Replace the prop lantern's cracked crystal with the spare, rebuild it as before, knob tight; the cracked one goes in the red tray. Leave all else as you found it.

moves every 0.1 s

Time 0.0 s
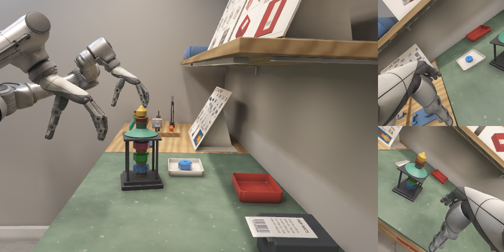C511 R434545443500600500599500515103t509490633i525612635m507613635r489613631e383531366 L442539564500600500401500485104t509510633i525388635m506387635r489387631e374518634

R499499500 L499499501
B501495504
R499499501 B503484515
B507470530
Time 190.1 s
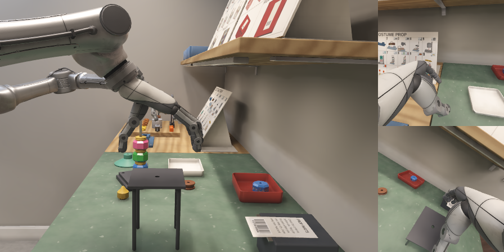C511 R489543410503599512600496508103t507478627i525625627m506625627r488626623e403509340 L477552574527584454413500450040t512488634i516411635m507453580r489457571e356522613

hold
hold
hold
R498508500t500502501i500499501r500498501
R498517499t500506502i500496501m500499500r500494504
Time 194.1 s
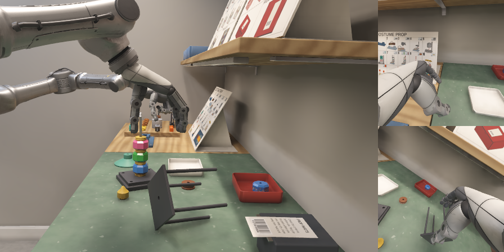C511 R484535434501599513598497521082t511505636i524604637m507603635r489609632e412502348 L477552574527584454414500450040t512488634i516411635m507453580r489457571e356522613

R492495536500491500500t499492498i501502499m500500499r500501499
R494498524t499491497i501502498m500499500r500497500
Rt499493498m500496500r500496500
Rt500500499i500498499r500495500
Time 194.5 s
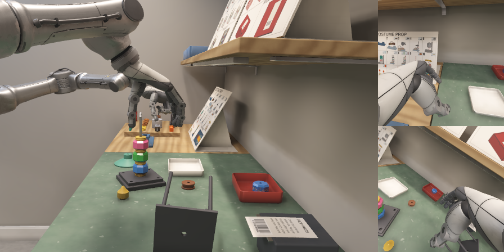C511 R482535442500599512596497527088t510499634i525605636m507601635r489607632e417500353 L477553575527584454413500450040t512488634i516411635m507453580r489457571e356522613

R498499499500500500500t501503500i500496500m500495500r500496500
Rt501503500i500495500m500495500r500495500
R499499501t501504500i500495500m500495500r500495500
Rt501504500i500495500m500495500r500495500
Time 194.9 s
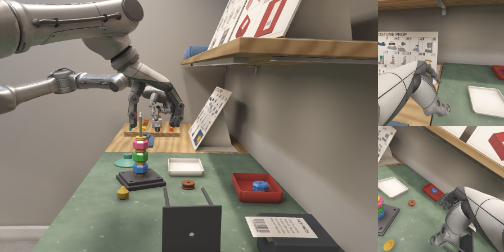C511 R482535442500599512596497527077t511503634i525599635m507593635r489601631e417500353 L477553574527584454413500450040t512488634i516411635m507453580r489457571e356522613

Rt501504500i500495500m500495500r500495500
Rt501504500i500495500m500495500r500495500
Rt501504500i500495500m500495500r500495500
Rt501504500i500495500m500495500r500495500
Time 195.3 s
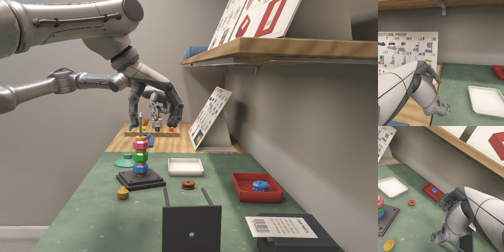C511 R482535442500599512596497527066t512508634i525592635m507587635r489594631e417500353 L477552574527584454413500450040t512488634i516411635m507453580r489457571e356522613

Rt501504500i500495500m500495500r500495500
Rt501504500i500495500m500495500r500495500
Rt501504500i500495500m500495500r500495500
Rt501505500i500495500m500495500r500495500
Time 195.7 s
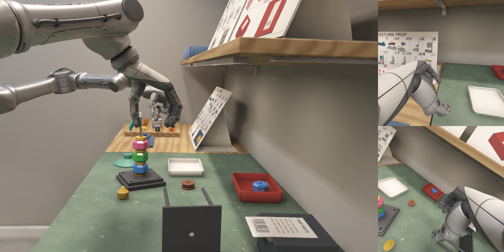C511 R482535442500599512596497527055t512513634i525586635m507581635r489588631e417500353 L477553574527584454413500450040t512488634i516411635m507453580r489457571e356522613

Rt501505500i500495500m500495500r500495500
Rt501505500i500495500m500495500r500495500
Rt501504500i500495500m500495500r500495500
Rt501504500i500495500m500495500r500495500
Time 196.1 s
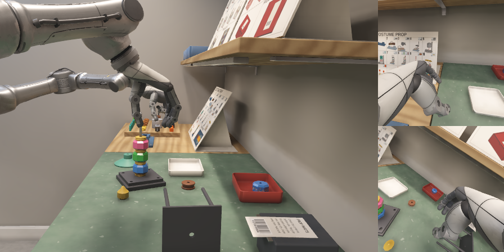C511 R482535442500599512596497527043t513518634i525580635m506575635r489582631e417500353 L477553574527584454413500450040t512488634i516411635m507453580r489457571e356522613

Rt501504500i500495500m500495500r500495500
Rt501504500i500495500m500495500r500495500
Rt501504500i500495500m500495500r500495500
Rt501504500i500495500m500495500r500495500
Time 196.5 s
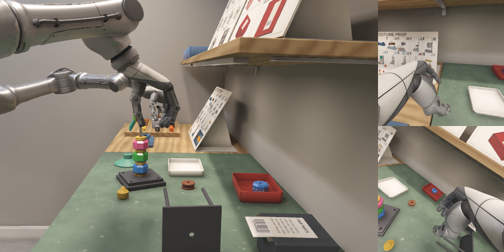C511 R482535442500599512596497527032t514523634i525574635m506569636r489576631e417500353 L477553574527584454413500450040t512488634i516411635m507453580r489457571e356522613

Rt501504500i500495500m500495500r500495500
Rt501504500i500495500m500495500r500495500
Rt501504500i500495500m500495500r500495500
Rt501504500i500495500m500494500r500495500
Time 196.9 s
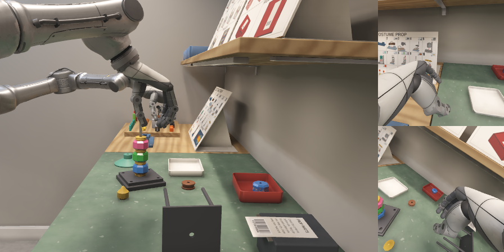C511 R482535442500599512596497527022t515527634i525568636m506563636r489570631e417500353 L477553574527584454413500450040t512488634i516411635m507453580r489457571e356522613

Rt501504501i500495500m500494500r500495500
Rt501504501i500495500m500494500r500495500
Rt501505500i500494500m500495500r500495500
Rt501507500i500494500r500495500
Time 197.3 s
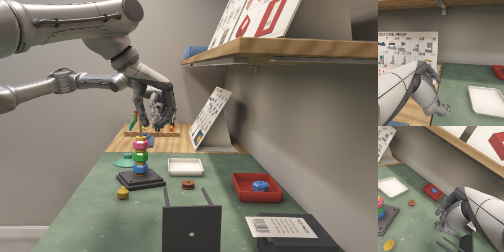C511 R482535442500599512596497527009t516533634i525561636m506555636r489563632e417500353 L477553574527584454413500450040t512488634i516411635m507453580r489457571e356522613

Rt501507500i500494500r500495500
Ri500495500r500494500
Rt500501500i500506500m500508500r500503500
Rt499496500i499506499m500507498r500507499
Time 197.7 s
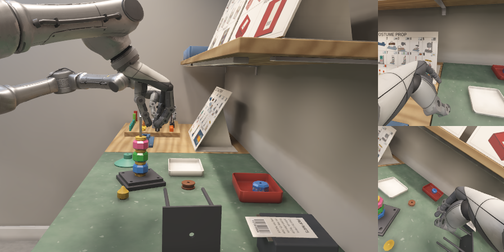C511 R482535442500599512596497527002t517538635i525557636m506556636r489559632e417500353 L477552574527584454413500450040t512488634i516411635m507453580r489457571e356522613

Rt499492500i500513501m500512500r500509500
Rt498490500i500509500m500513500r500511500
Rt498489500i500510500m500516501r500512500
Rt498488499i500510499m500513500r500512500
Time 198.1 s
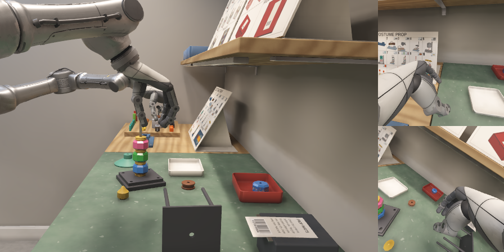C511 R482535442500599512596497527030t515527635i525571636m506575635r489575631e417500353 L477552574527584454413500450040t512488634i516411635m507453580r489457571e356522613

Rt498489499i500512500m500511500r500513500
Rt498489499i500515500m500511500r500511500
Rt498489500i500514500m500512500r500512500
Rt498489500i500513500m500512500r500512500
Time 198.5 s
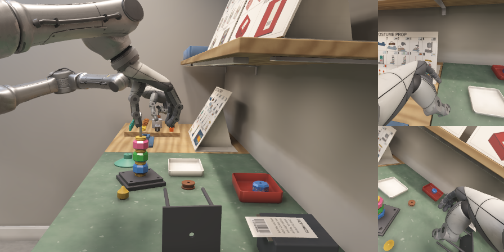C511 R482535442500599512596497527060t512513634i525589636m507589635r489589631e417500353 L477552574527584454413500450040t512488634i516411635m507453580r489457571e356522613

Rt498489500i500512500m500512500r500512500
R501501496501500500500t500502500i500498500m500498500r500498500
R506506487502501500500t500502500i500498500m500498500r500498500
R513511476505502501500t500499500i500501500m500501500r500501500
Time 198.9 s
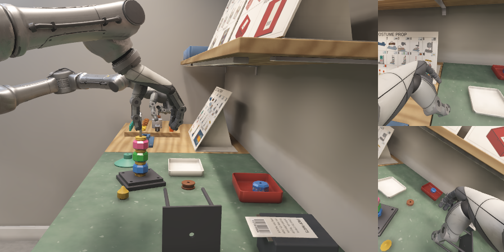C511 R484537439499599514597497526066t512510634i525592636m507592635r489593631e416501351 L477553575527584454413500450040t512488634i516411635m507453580r489457571e356522613

R519517466507503502500t499493500i500508500m500508500r500508500
R523521458508504502500t498490500i500510500m500510500r500510500
R524522456509504502500t498489500i500510500m500511500r500510500
R524522457509504502500t498489500i500510500m500511500r500511500
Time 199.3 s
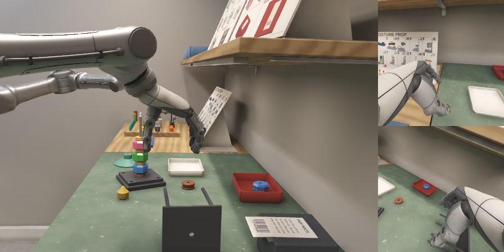C511 R495546422496596527598498521091t510498634i525605636m507605636r489605632e410508344 L477552574527584454413500450040t512488634i516411635m507453580r489457571e356522613

R522521460508503502500t498489498i500511498m500511499r500511499
R519521466508503502500t499490496i500510496m500511497r500511497
R514522474508504501500t499489495i500511495m500511496r500511495
R509520483506503501500t499490495i500510495m500509495r500509495
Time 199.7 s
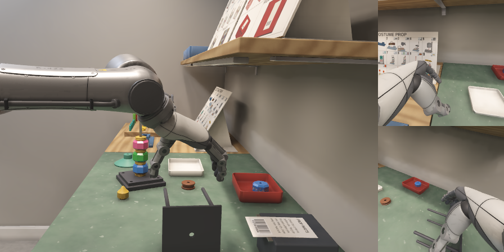C511 R503556409494592538599500516103t508485630i525618632m507619632r489619628e407512341 L477552574527584454414500450040t512488634i516411635m507453580r489457571e356522613

R505513490504502500500
R502507495502502500500m500503498
R500503498
hold
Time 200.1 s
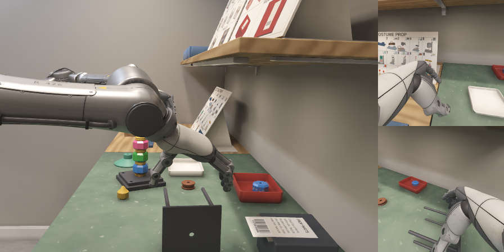C511 R505559407494591540599500514103t508480628i525623629m507623630r489623626e407513340 L477552574527584454413500450040t512488634i516411635m507453580r489457571e356522613

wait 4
R498498501
hold
hold
hold
R499507502t501505503i500495503m500497502r500497502
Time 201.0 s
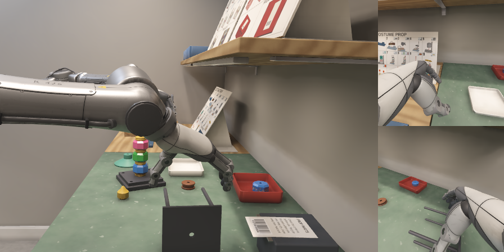C511 R505559407494591540599500514103t508480628i525623629m507623630r489623626e407512340 L477552574527584454413500450040t512488634i516411635m507453580r489457571e356522613

R498515503t501506503i500494503m500495503r500495503
R498520504500499500500m500495503r500495503
R498519503t500500499m500496502
R498515503t500499500i500501500m500499500
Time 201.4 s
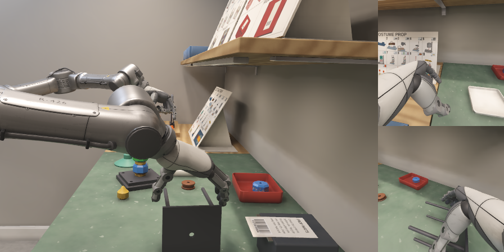C511 R505567408494591540599500515103t508485630i525617632m507618633r489618629e408513341 L477553574527584454413500450040t512488634i516411635m507453580r489457571e356522613

R498511502t499500499i500496502m500497501
R498505502t500499500i500499500m500500501
R498501501t500502500i500498500m500501500
Rt500509503i500497501m500499500
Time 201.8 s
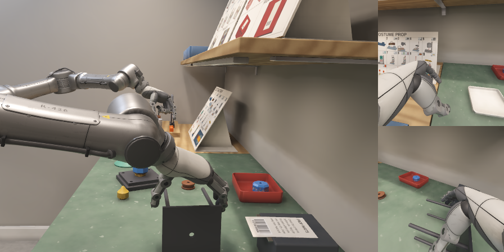C511 R504570409494591540599500515103t508484630i525615633m507617634r489617629e408514341 L477552574527584454413500450040t512488634i516411635m507453580r489457571e356522613

Rt500501501i500501500m500498501r500499501
Rt500502502i500498502m500494502r500496502
Rt500502502i500496502m500492502r500492502
Rt501508502i500491502m500490501r500490502
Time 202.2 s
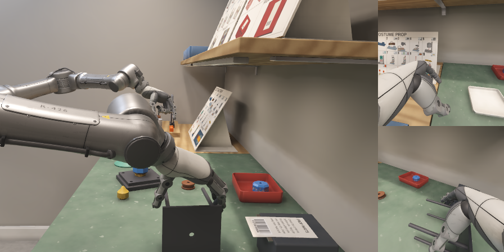C511 R504570409494591540599500515103t509488632i525613634m507611635r489614631e408514341 L477552574527584454413500450040t512488634i516411635m507453580r489457571e356522613

Rt502510501i500489501m500489500r500489501
Rt501509501i500490500m500489500r500490500
Rt501505500i500490500m500489500r500489500
Rt500500501i500502500m500489500r500490500
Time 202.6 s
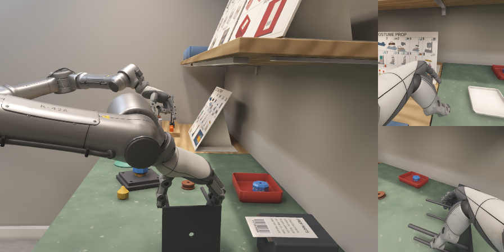C511 R504570409494591540599500515086t510496633i525602635m506596635r489598631e408514341 L477552574527584454413500450040t512488634i516411635m507453580r489457571e356522613

Rt500506501i500498501m500501500r500496500
Rt501515502i499494501m500502500r500499500
Rt501524501i499487501m500500499
Rt501523501i499486501m500495500r500496500
Rt500521501
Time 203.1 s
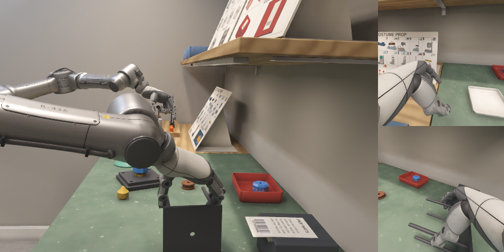C511 R504570409494591540599500515083t510500634i525603635m506596635r489596631e408514341 L477552574527584454413500450040t512488634i516411635m507453580r489457571e356522613

Rt500519501i499485501m500495500
Rt500520501r500495500
Rt500520501
Rt500520501r500496500
Rt500520501m500497500r500498500
Rt500520501
R498498502t500520501
R495496506497499499500t499520501r500497500
R493493511493499499500t499520501
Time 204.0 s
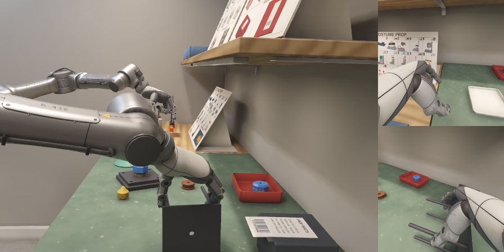C511 R504570410494592539599500516083t510500634i525603635m506596635r489595631e408514341 L477552574527584454413500450040t512488634i516411635m507453580r489457571e356522613

R492490514490499499500t499520501
R491487515489498498500t499520501
R490487515488498498500t499520500e508490508
R488487516487498498500t499520500
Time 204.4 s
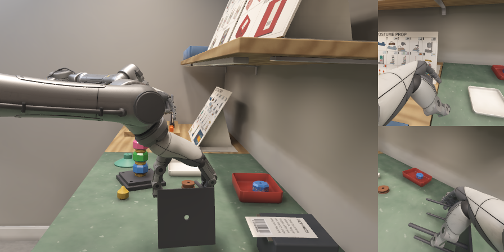C511 R500566415496597524598500518083t510499634i525603635m506596635r489595631e410511343 L477553574527584454413500450040t512488634i516411635m507453580r489457571e356522613

R488489517486498498500t499520501
R488492517486498498500t499520501
R488493517486498498500t499520501i500486501
R487494517485497498500t499520501r500498501
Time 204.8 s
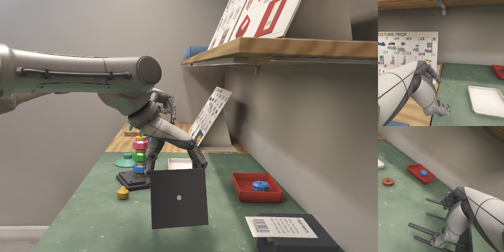C511 R496563420499600507598499520083t510499634i525602635m506595635r489595631e414507347 L477553574527584454413500450040t512488634i516411635m507453580r489457571e356522613

R487495517484497498500t499520501
R487495517484497497500t498520501i499487501r500497501
R487496517484497497500t498520501r500496500
R486497515484498497500t498520501
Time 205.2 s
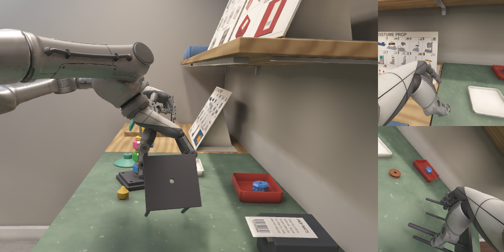C511 R490561426505598482597499524083t510499634i526602635m506595635r489595632e420503353 L477553574527584454413500450040t512488634i516411635m507453580r489457571e356522613

R486498515484498497500t498521501
R487499515484497497500t498521501
R487500514484497496500t498521501e518485527
R487500512484498496500t498521501e517485529
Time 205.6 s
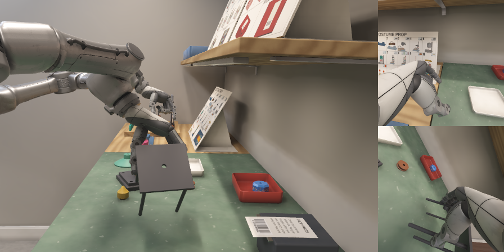C511 R485561431512591460596499528083t510499634i525602635m506595635r489595631e426497363 L477553574527584454413500450040t512488634i516411635m507453580r489457571e356522613

R488500511484498496500t498521501
R488502511484497496500t498521501
R488503510485497496500t498521501
R489503510485498496500t498521501
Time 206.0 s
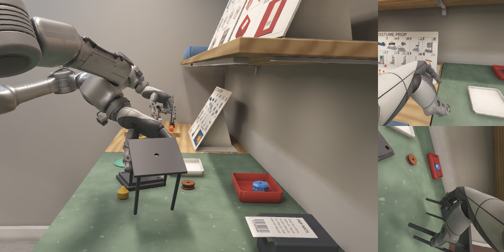C511 R481561435520579442595499532083t510499634i525602635m506595635r489595631e432493375 L477553575527584454414500450040t512488634i516411635m507453580r489457571e356522613

R490503509485498496500t498520501
R490503508486498496500t498520501
R491503507487498496500t498521501
R492503506488498496500t498521501
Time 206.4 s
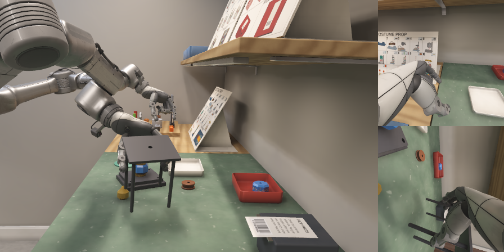C511 R477562438527563428594499535083t510499634i525602635m506595635r489595631e438490388 L477553575527584454414500450040t512488634i516411635m507453580r489457571e356522613

R492503505489499497500t498521501e510495530
R492502504489499497500t498520501e507491532
R493501504490498497500t498520501e504491531
R494500504492498497500t498520501e502492527
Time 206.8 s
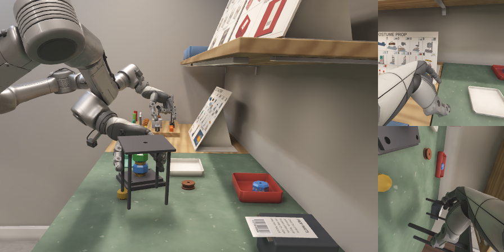C511 R475563440532550420593500537083t510499634i525602635m506595635r489595631e440486400 L477553575527584454413500450040t512488634i516411635m507453580r489457571e356522614

R496500502495499498500t498520501
Rt498520501
Rt498520501
Rt498520501
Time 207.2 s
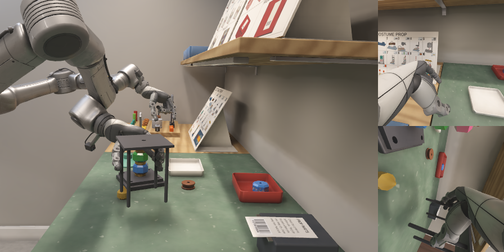C511 R474563440534546418593499538083t510499634i525602635m506595635r489595631e440485404 L477553575527584454413500450040t512488634i516411635m507453580r489457571e356522614

R499499499t497520501
Rt497520500
R499500499t497520500
R500500498t497520501i498487501
R500500498t497520501
